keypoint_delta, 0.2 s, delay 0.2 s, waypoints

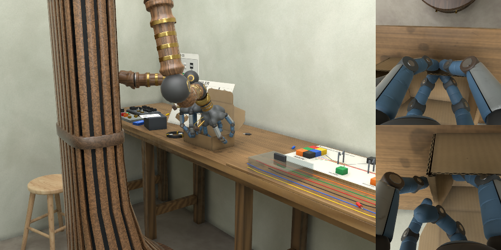R 173 533 1988, 46 85 27, 7 -33 94, 0, tips 0 -37 179, 52 -4 183, 0 -25 114, -31 -1 181. L 25 538 2046, 5 98 -18, -98 8 16, 3, tips 0 15 178, 13 2 176, 0 -8 177, -9 2 178. Base. Camera 594, 0 23 97, 100 1 0

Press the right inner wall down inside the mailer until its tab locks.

R487503488529472532526461537t500500500i500498500m500500500r500499501 L500505502502500498493501499t496481489i489490494m497536469r536509470 B500501500
